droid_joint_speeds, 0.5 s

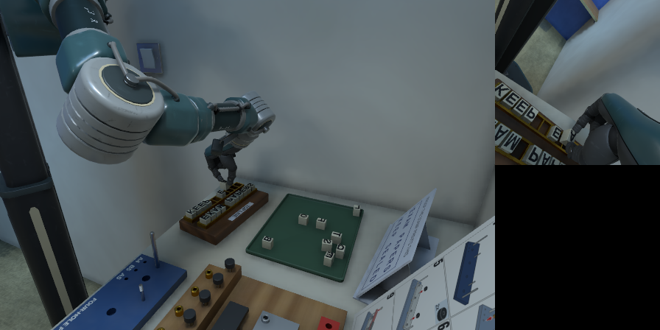R joints -14 57 -13 111 90 -68 -101, 312 -222 76, 19 10 -98, -34 94 3, 7, tips 15 31 124, 16 61 125, 7 45 63, -10 42 56, -22 42 51. Torso joints 832. Base. Camera -39 -849 439, 51 76 -41, 82 -57 -2

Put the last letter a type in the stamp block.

[0.06, -0.06, -0.06, -0.08, -0.04, -0.01, -0.03, 1.00, 0.000, 0.000, 0.000, 0.000, 0.000, 0.000, 0.000, 0.000, 0.000, 0.000, 0.000, 0.000, 0.000, 0.000, 0.000, 0.000, 0.000, 0.000, 0.000]
